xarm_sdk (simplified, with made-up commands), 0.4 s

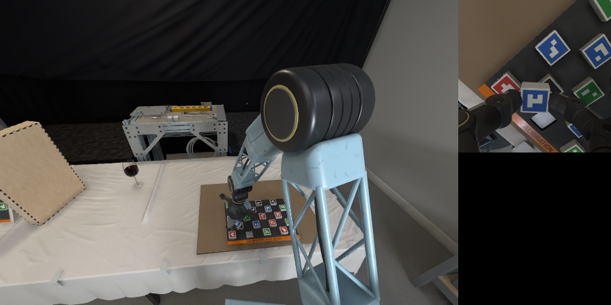R 495 207 823, 0 1 -100, 83 -56 0, 28, tips 0 -26 175, 30 95 176, 0 25 178, -30 102 174. Base. Head 5 35. Camera 28 211 1584, 81 6 -58, 8 -100 0
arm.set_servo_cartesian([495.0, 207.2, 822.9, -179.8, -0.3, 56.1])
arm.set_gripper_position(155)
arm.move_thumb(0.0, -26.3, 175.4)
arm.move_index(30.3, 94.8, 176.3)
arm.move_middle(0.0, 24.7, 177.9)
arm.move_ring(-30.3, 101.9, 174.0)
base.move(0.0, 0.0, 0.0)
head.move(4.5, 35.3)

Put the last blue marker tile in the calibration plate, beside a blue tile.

arm.set_servo_cartesian([478.1, 154.2, 819.9, -180.0, -0.2, 19.2])
arm.set_gripper_position(73)
arm.move_thumb(0.0, -9.7, 169.2)
arm.move_index(30.3, 94.5, 176.5)
arm.move_middle(0.0, -2.1, 167.2)
arm.move_ring(-30.3, 108.5, 169.2)
